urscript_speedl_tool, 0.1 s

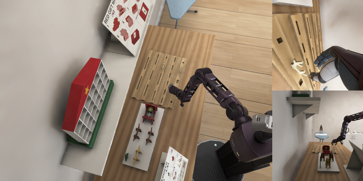R 161 1695 794, 20 73 66, -95 -1 30, 23, tips 13 21 105, 17 57 105, 4 57 105, -10 58 103, -23 59 92. Base. Camera 1794, -7 90 42, 100 8 0

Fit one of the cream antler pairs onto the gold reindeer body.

speedl(in_tool([-0.019, -0.015, 0.057, 0.02, -0.08, 0.01]), a=5)
rq_move(182)
set_thumb([0.000, 0.000, 0.000])
set_index([0.000, 0.000, 0.000])
set_middle([0.000, 0.000, 0.000])
set_ring([0.000, 0.000, 0.000])
set_little([0.000, 0.000, 0.000])
set_base([0.000, 0.000, 0.00])
